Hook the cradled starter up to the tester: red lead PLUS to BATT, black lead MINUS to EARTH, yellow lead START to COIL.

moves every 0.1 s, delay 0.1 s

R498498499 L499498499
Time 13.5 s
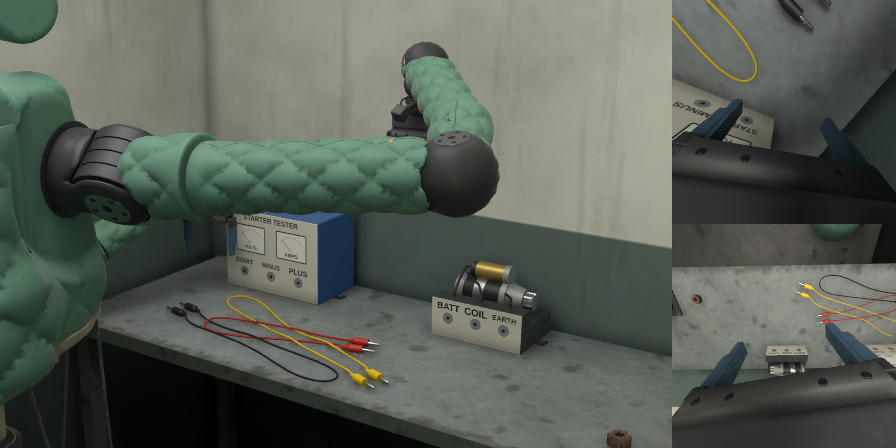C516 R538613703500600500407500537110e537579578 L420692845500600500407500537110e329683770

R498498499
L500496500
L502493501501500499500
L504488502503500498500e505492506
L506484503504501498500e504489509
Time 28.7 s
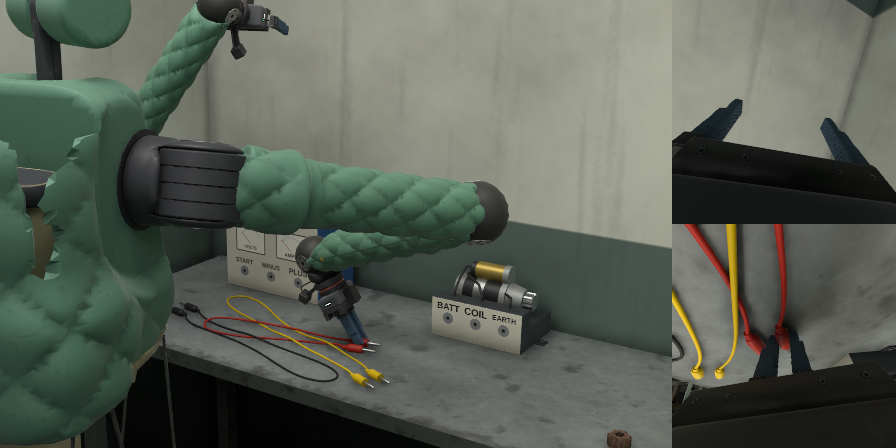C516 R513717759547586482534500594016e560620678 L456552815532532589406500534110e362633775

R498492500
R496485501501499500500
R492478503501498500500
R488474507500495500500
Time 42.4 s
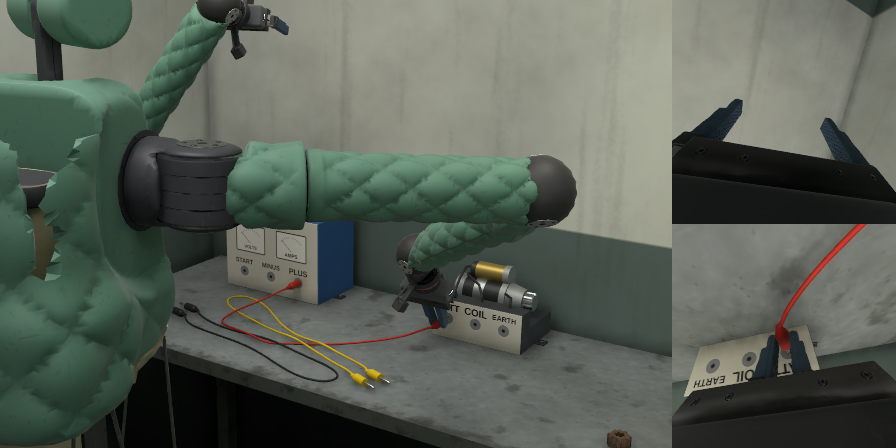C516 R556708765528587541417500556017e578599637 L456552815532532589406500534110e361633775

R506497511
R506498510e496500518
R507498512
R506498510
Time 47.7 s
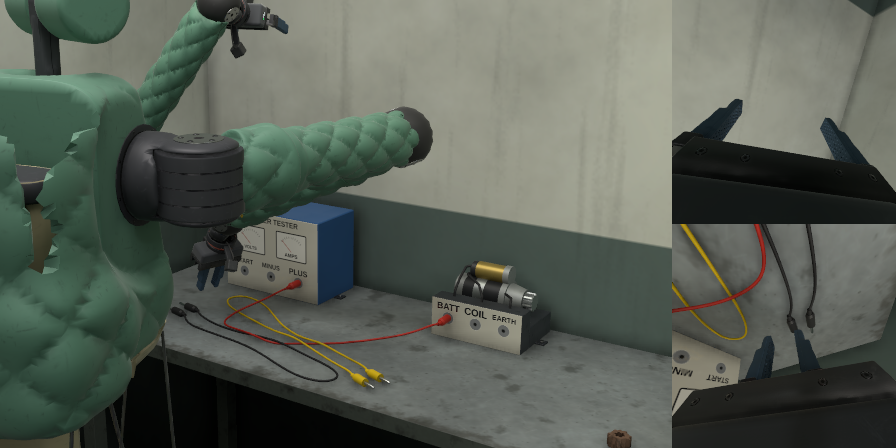C516 R419702804470589535424500435029e526594719 L456552815533532589406500534110e362632775

R486502503
R493501501500499500500
R497501500
hold
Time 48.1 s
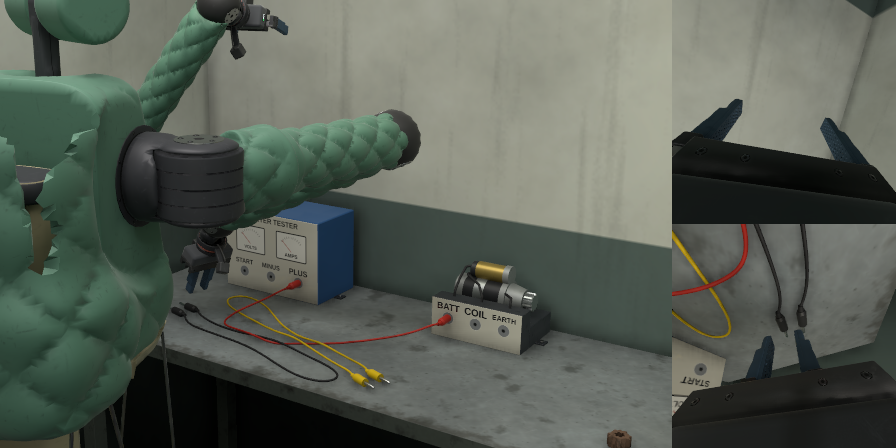C516 R415703806469589534426500433029e523595721 L456552815533532589406500534110e362632775

hold
hold
R498503501501499500500
R496509504502499501500
R494517508503498503500
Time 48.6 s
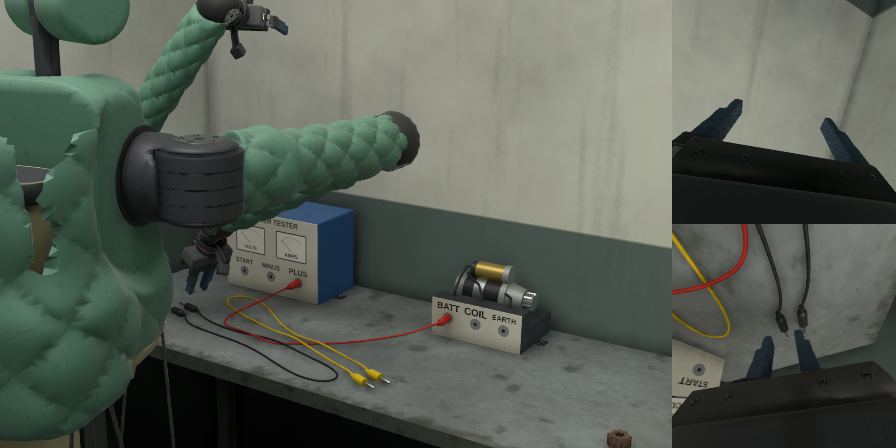C516 R415705807468588535427500432029e523597722 L456552815532532589406500534110e362632775

R492522511504498503500
R491524510503498502500
R491520509
R493514505
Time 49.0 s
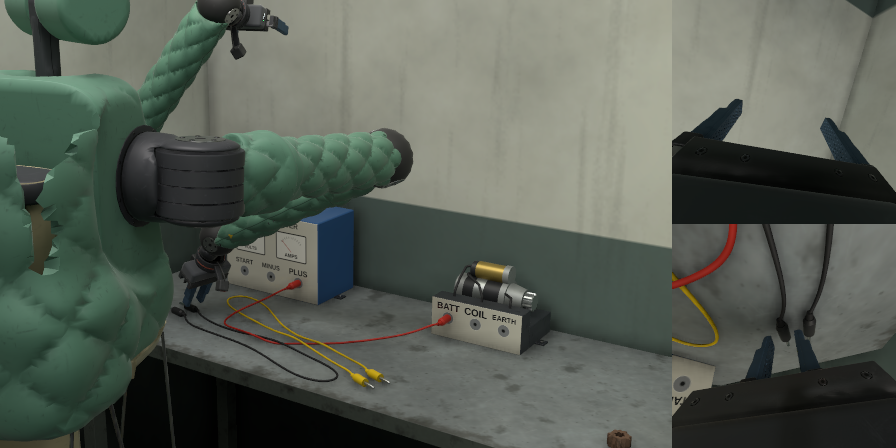C516 R411715811464586537429500430029e519606723 L456552815532532589406500534110e362632775

R495508503
hold
hold
R500498498500500500470
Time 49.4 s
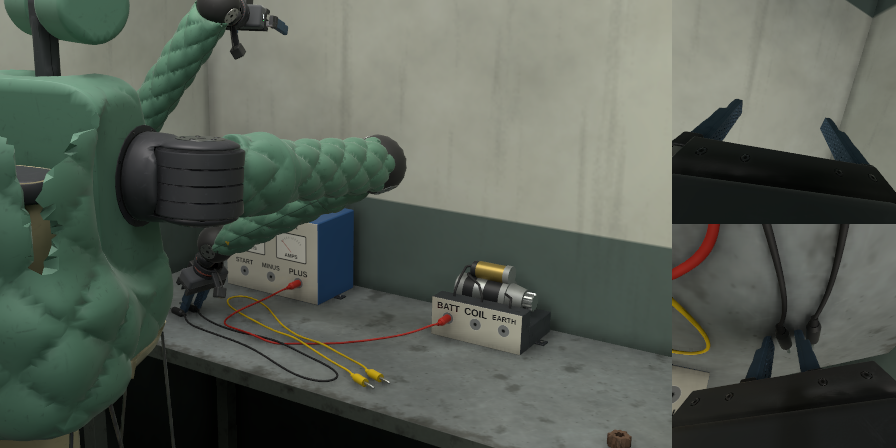C516 R410717813464586537429500430029e517608724 L456552815533532589406500534110e362632775

hold
hold
R499499499
hold
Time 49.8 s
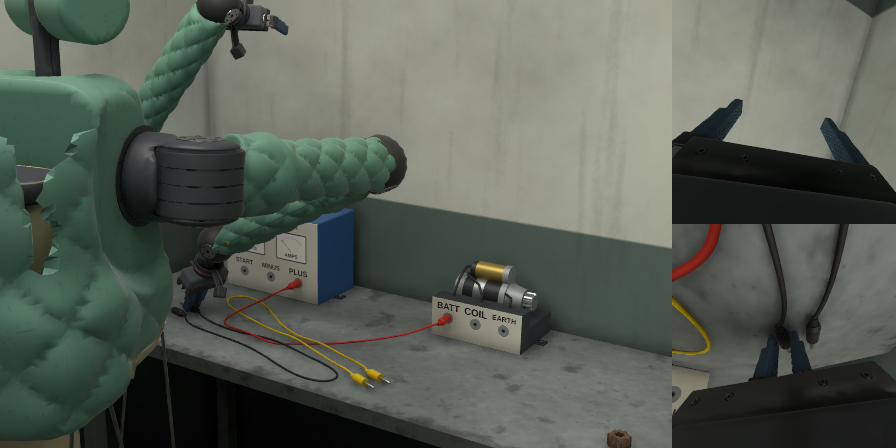C516 R410717813464586537429500430016e517608724 L456552815533532589406500534110e362632775

hold
R500493497
R502485496
R504477497500503500500
R507474497500506500500
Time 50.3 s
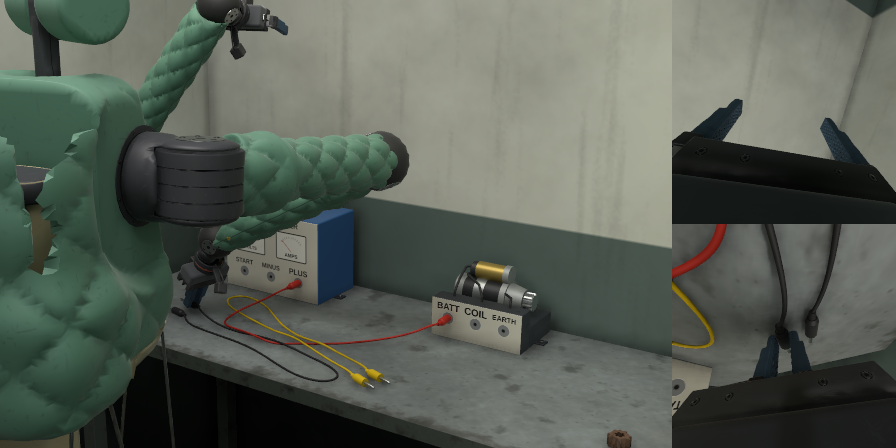C516 R411712812465586538427500431016e519605723 L456552815533532589406500534110e362632775

R511475500500511500500
R515482503500517500500
R520489506500523500500
R521493508500527500500
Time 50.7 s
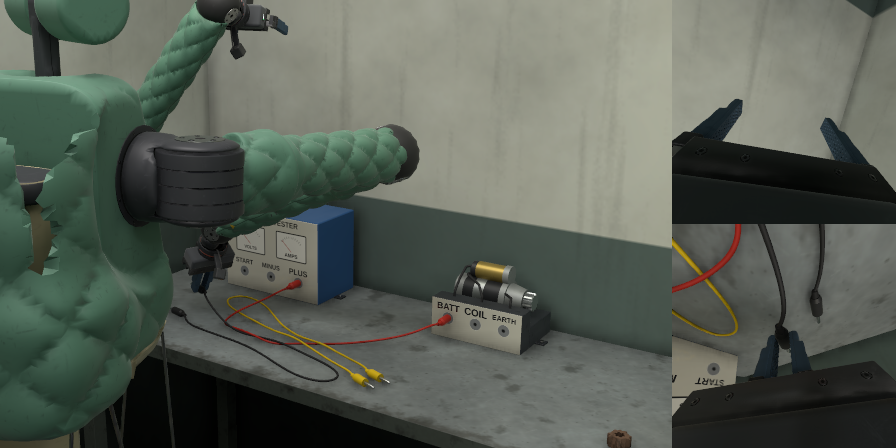C516 R418704814475586545413500451016e524603720 L456552815533532589406500534110e362632775

R523496510500530499500
R525498511500531499500
R525499510500532500500e492512504
R524498509500531500500
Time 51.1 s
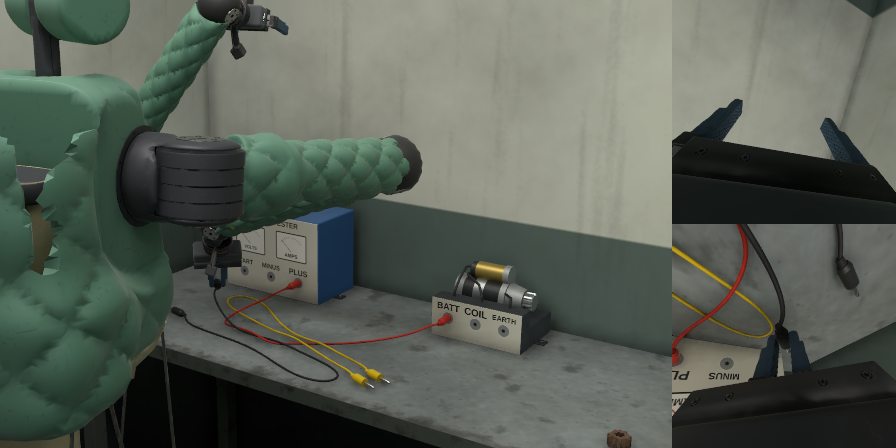C516 R429704818497586551400500495016e524608720 L456552815532532589406500534110e362632775

R524498508499532499500
R523499507499531500500
R522501509500528500500
R522504511500523500500
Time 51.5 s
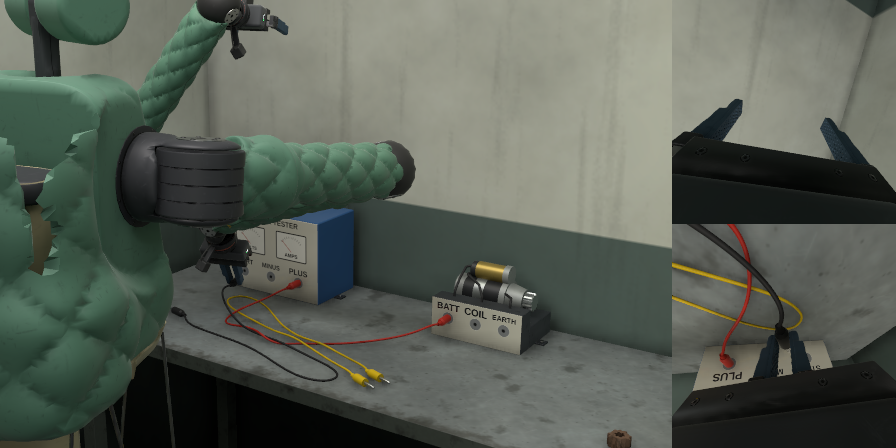C516 R440704822520587546408500539016e520611722 L456552815533532589406500534110e362632775

R518505512500516500500
R514505512500510500500
R510504510500506499500
R507503508
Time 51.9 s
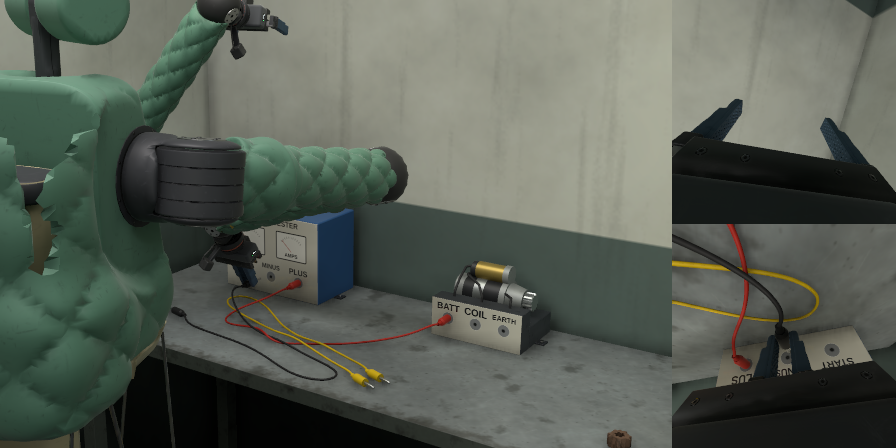C516 R447707828528587541417500555016e517614723 L456552815532532589406500534110e362632775

R504501505
R503500503
R501499502
R501498501
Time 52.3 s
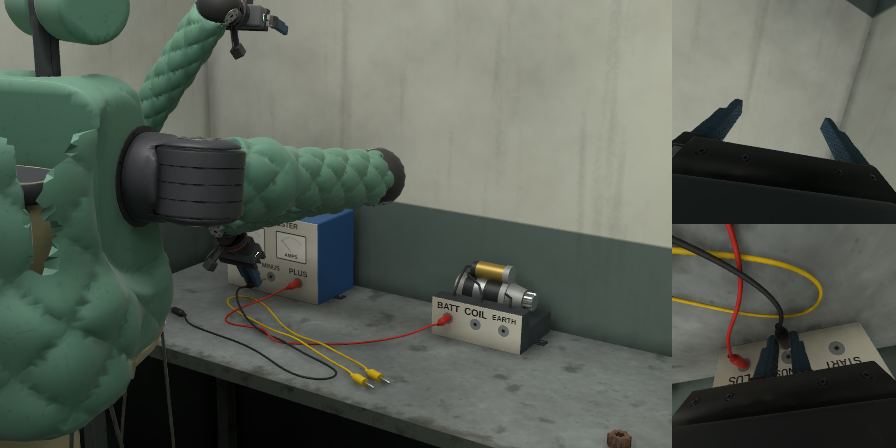C516 R448708830528587541417500556016e516614723 L456552815533532589406500534110e362632775

R500498500
hold
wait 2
R502498500501501500500
R505497502
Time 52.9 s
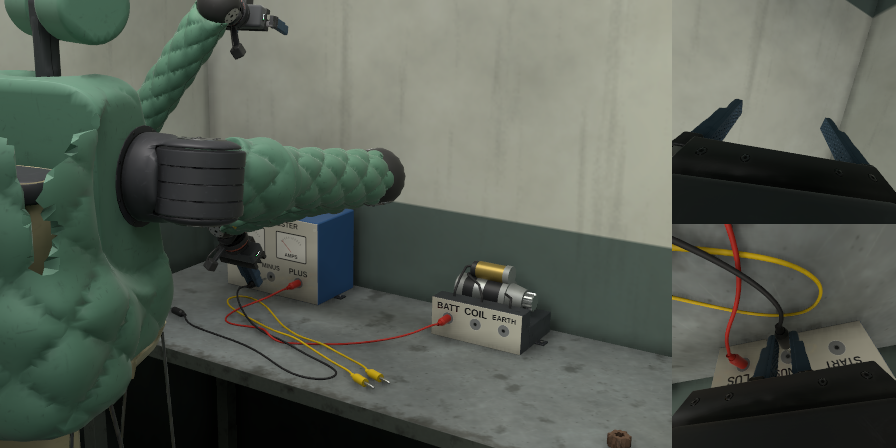C516 R448708830528586542417500556016e517614723 L456552815533532589406500534110e362632775

R505497503
R504497503
R504498504
R504498506
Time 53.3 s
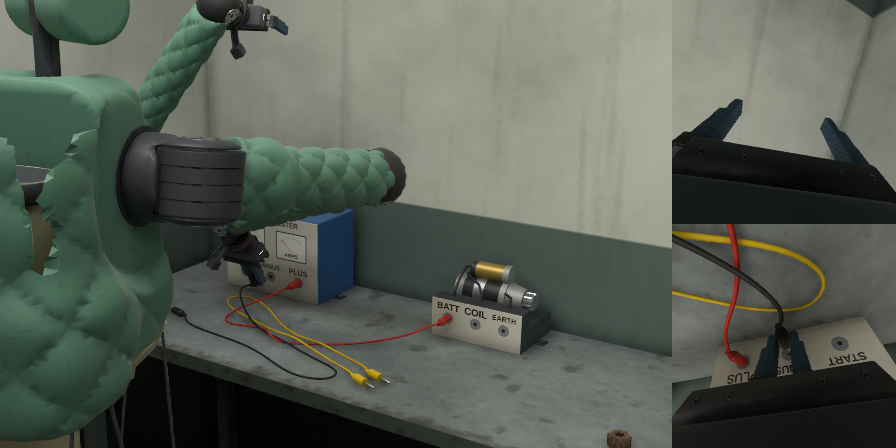C516 R451707832528586542417500556016e517614723 L456552815533532589406500534110e362632775

R505498508
R506498509
R506499509
R507499510
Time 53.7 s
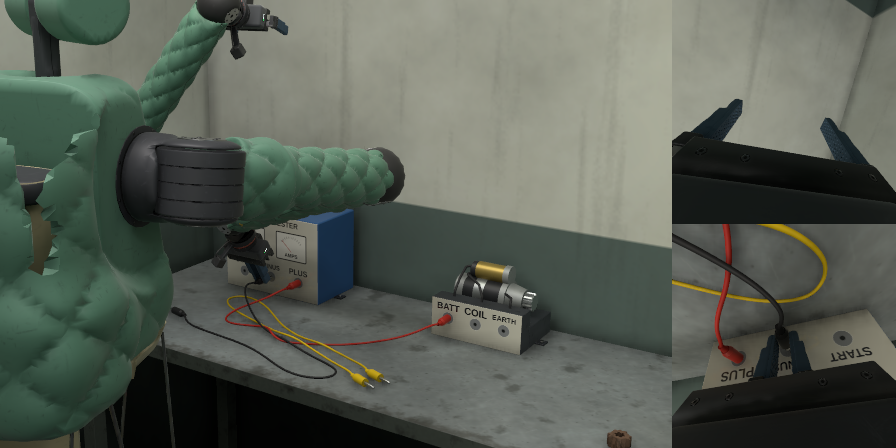C516 R453707836528586542417500556017e516614724 L456552815533532589406500534110e362632775

R507499510
R507498511
R506498510
R505498507
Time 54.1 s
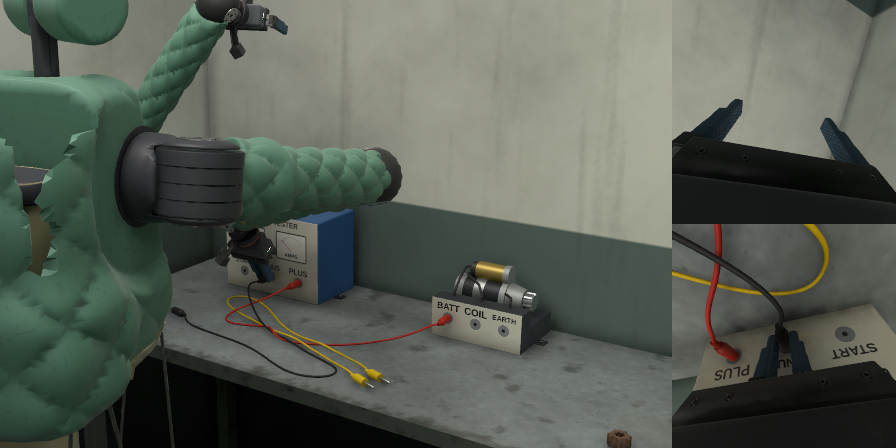C516 R455708839528587541417500556016e515614724 L456552815533531589406500534110e362632775

hold
hold
R501498501
R498498498
R498498497
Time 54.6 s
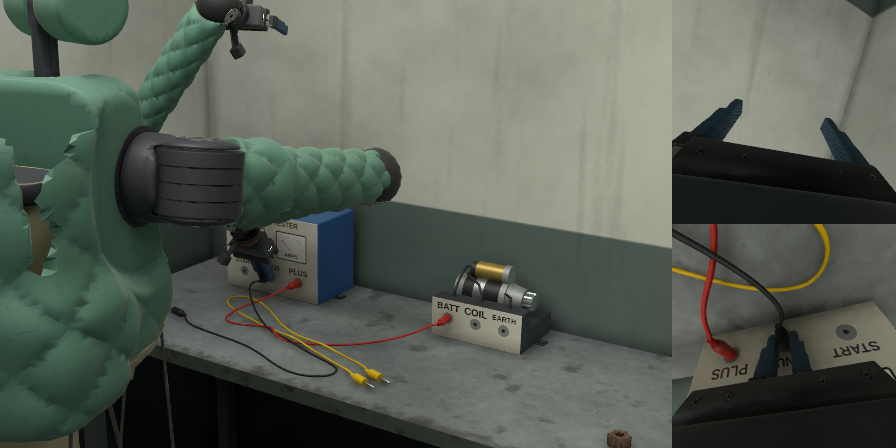C516 R455708839528587541417500556016e515614724 L456552815533532589406500534110e362632775

hold
hold
hold
R499497498
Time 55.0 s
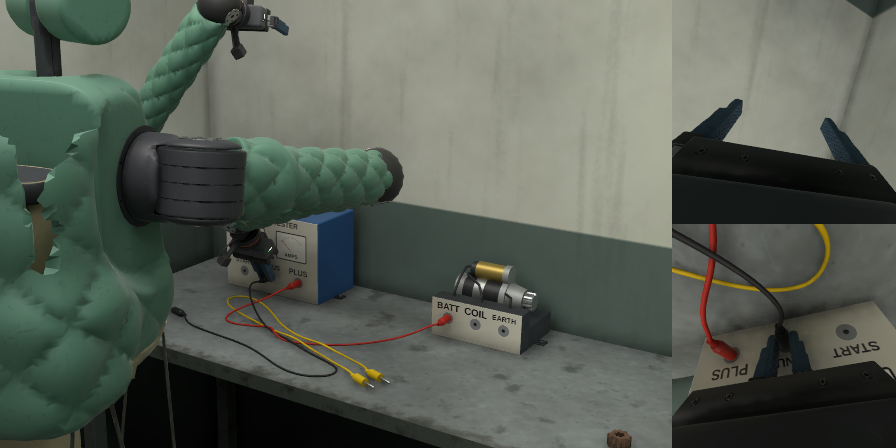C516 R455708839528586542417500556016e516614724 L456552815532532589406500534110e362632775

hold
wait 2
R499497498500500500514
hold
hold
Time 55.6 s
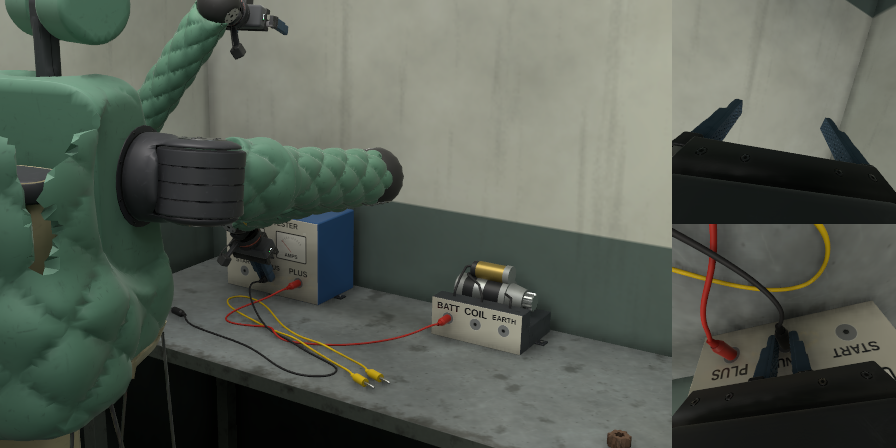C516 R455708839528586542417500556016e516614724 L456552815533532589406500534110e362632775

hold
hold
R497496497
R495490494
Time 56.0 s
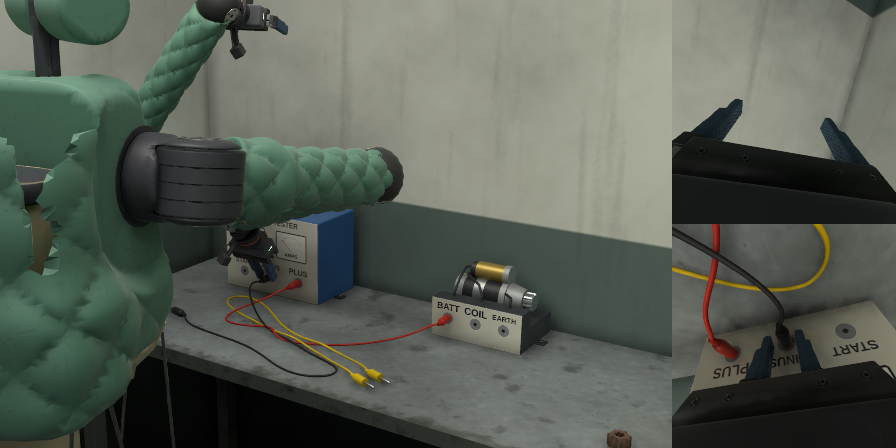C516 R455707839528586542417500556030e516614724 L456552815533532589406500534110e362632775

R491483490500498499500
R488480486500496499500
R484481482500491500500
R479484479500486500500
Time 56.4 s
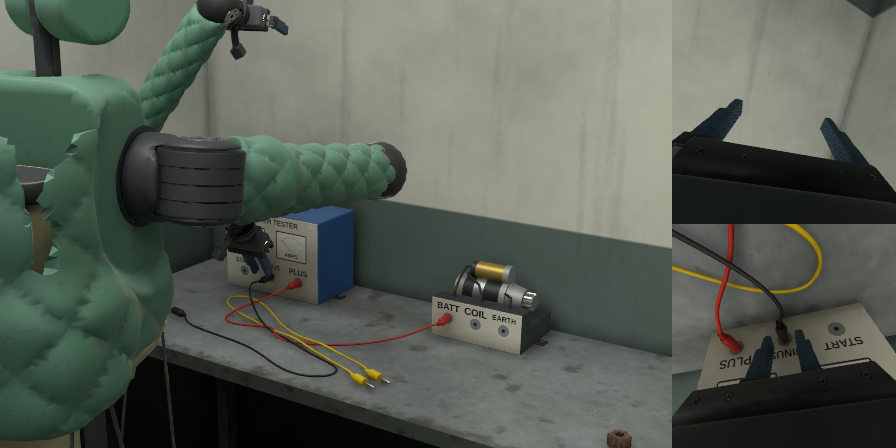C516 R451701834527586543415500552030e519609723 L456552815533532589406500534110e362632775

R474490477500480500500
R472495476500476500500
R470499475500473500500
R469501475499472500500
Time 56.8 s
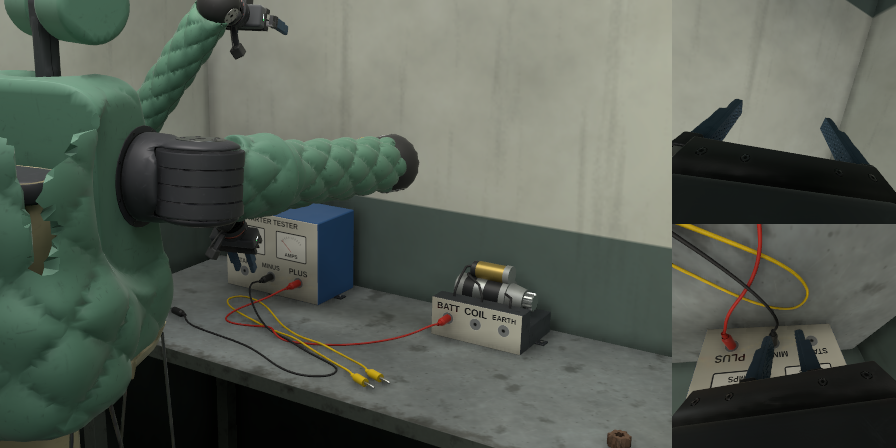C516 R440697824512586550403500523030e525606719 L456552815533532589406500534110e362632775

R468502473499471500500
R467502472499471500500
R467502472499471500500
R467502472500470501500
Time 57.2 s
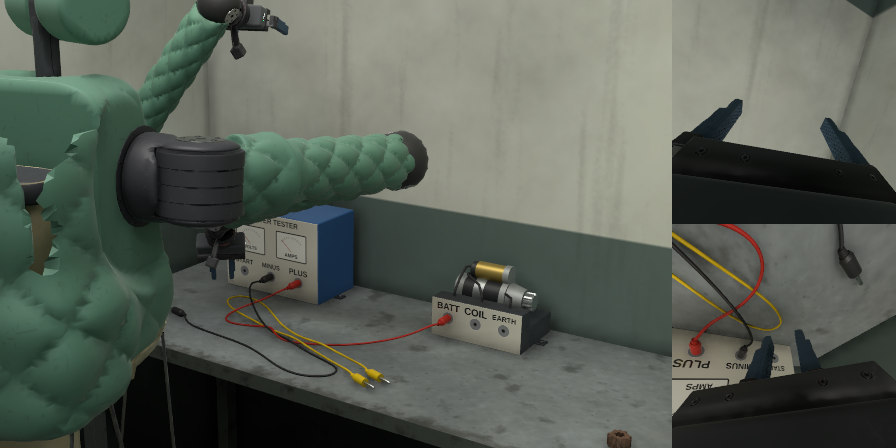C516 R426699813490586549402501480030e528603718 L456552815533532589406500534110e362632775

R469503474500472501500
R472504476499475500500
R476506481499480500500
R480506486500484500500
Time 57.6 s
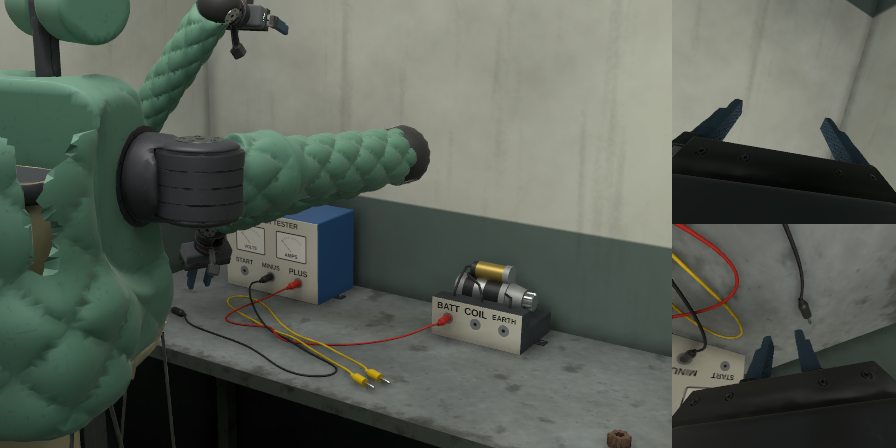C516 R414701802472586541418500443030e527601718 L456552815532532589406500534110e362632775

R486505491500490500500
R492503495500494500500
R496501497
R498500499
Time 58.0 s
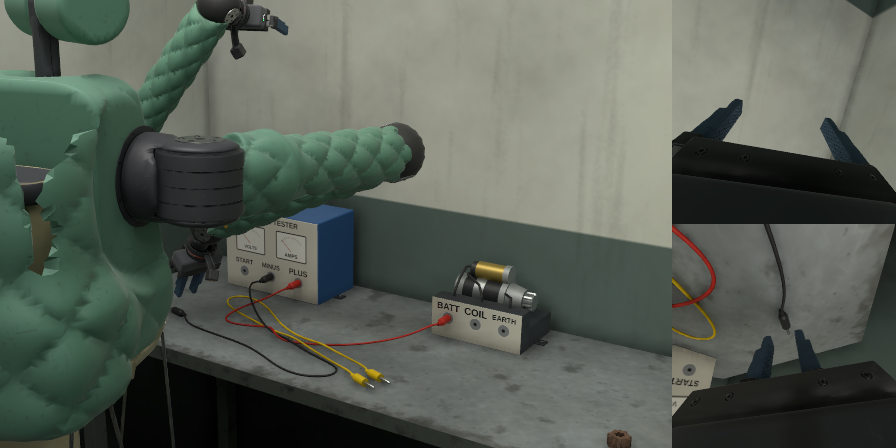C516 R409703799466586537427500432030e525601720 L456552815533532589406500534110e362632775

hold
R499499499
hold
hold
R497504501
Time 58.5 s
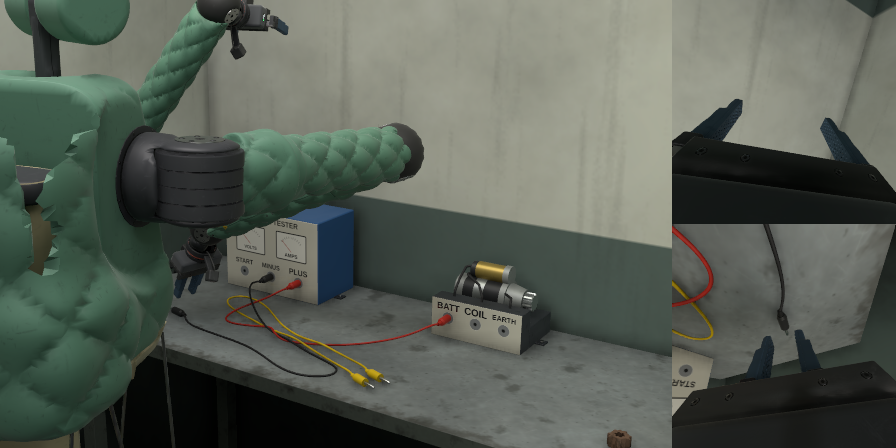C516 R409703799466586537427500432030e525601720 L456552815533532589406500534110e362632775

R495509503e489508507
R492517507e485513509
R490522509501500501500e482519510
R490523509e484520508
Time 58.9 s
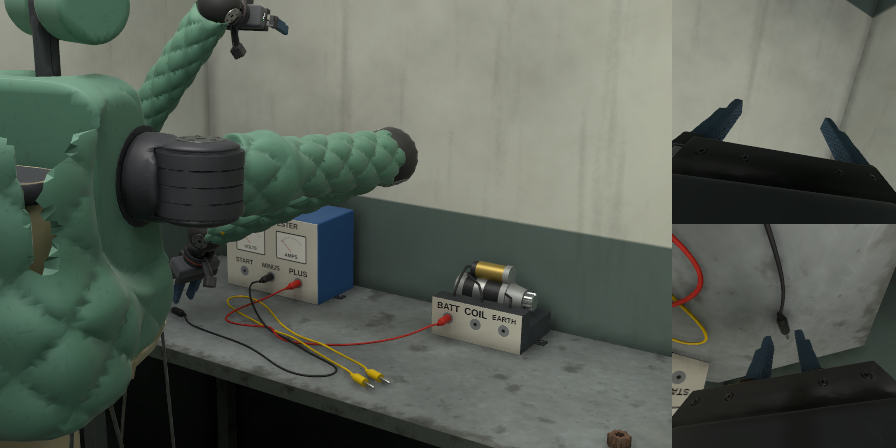C516 R406711803465586537427500432030e520606722 L456552815532532589406500534110e362632775

R492518508
R493514505
R496508503
R498502500
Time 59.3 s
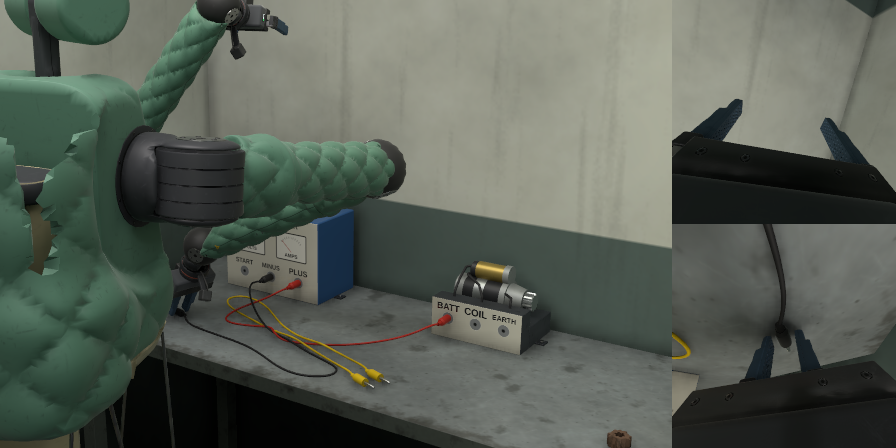C516 R403717806465586538427500432030e516610724 L456552815533532589406500534110e362632775

hold
hold
R499499498500500500469
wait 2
R500499499
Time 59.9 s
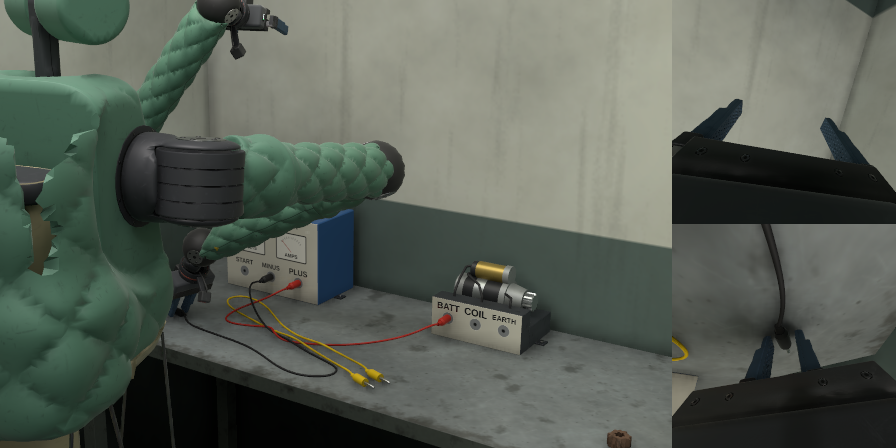C516 R403718806465586538427500432020e516611724 L456552815533532589406500534110e362632775

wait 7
R500499498
hold
hold
hold
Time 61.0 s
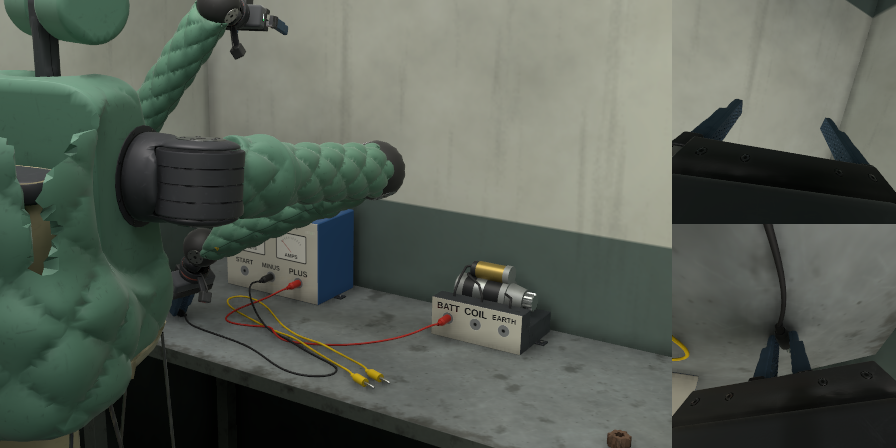C516 R404718806465586538427500432016e517611724 L456552815533532589406500534110e362632775

R500493498
R502486496
R507478494
R512473490500502500500
R523474486500505500500
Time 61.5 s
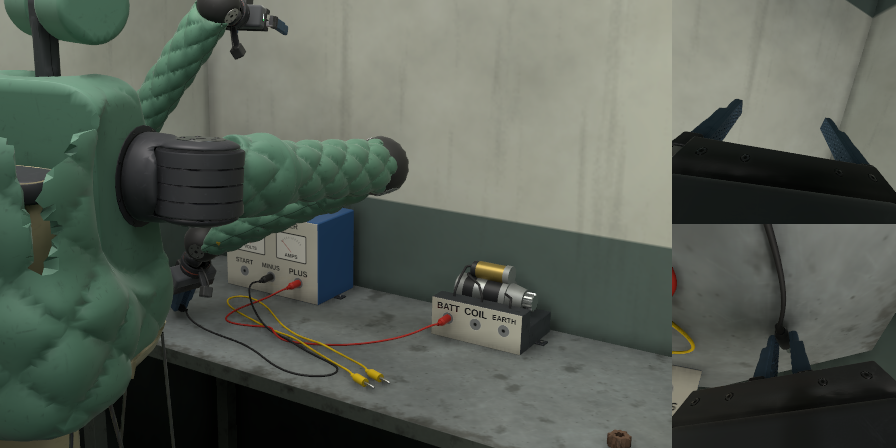C516 R406711804465586538426500433016e521605722 L456552815533532589406500534110e362632775

R533481482500507500500
R542486479500509500500
R548490477500511500500
R553494475500512500500
